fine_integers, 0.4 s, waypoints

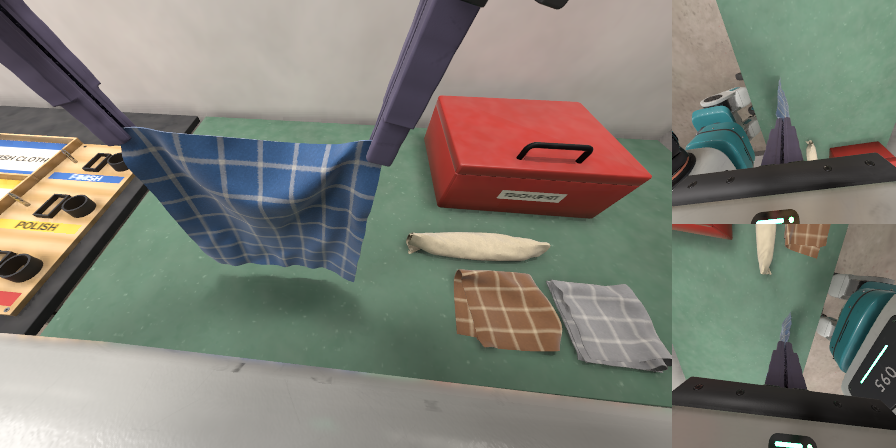R 331 -17 1133, 0 21 -98, -100 -1 -1, 2. L 333 249 1134, -1 -24 -97, 100 -2 0, 2. Base. Head 6 54. Camera 142 7 1269, 58 6 -81, 10 -99 0
33116,-1718,113328,-21162,20988,2192,190,33276,24856,113396,21193,20748,-2597,179,0,0,0,1008,9495

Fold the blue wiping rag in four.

32840,-1689,112978,-20951,21237,2238,0,33184,25215,113732,21328,20874,-2291,26,-2,-7,-2,1012,9488
